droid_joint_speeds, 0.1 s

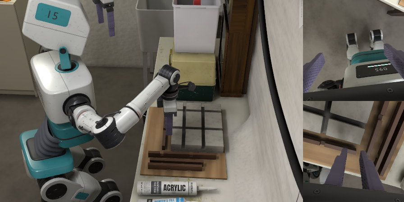R joints -1 114 24 104 -60 104 -134, 341 -419 976, 0 1 -100, -38 -92 0, 27. L joints 164 16 -112 72 -23 115 -123, 291 92 1194, 0 0 -100, 0 -100 0, 128. Torso joints 194. Base. Camera -203 -1470 2055, 32 71 -62, 90 -43 -2

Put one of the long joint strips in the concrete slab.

[0.12, -0.42, -0.33, -0.14, -0.50, 0.00, -0.11, 0.79, 0.00, 0.00, 0.00, 0.00, 0.00, 0.00, 0.00, 0.00, 0.000, 0.000, 0.000, 0.00]
